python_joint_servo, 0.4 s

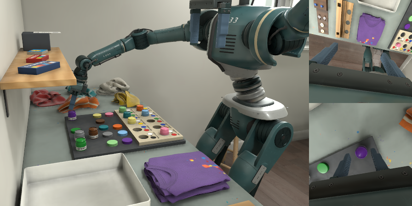R joints 79 40 -101 50 -93 54 -154, 639 -396 808, 30 -7 -95, -21 -98 1, 52. L joints -14 128 34 109 130 -91 36, 367 303 1161, 0 0 -100, 0 -100 0, 110. Torso joints 385. Base. Camera 739 903 1213, -35 -89 -30, -93 36 2
right.servo_j([1.372, 0.696, -1.770, 0.877, -1.629, 0.940, -2.683])
right.gripper.move(0.052)
left.servo_j([-0.244, 2.239, 0.592, 1.902, 2.267, -1.588, 0.623])
left.gripper.move(0.110)
torso.move(0.385)
base.move(0.000, 0.000, 0.000)

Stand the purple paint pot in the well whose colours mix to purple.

right.servo_j([1.301, 0.641, -1.757, 0.769, -1.610, 0.885, -2.732])
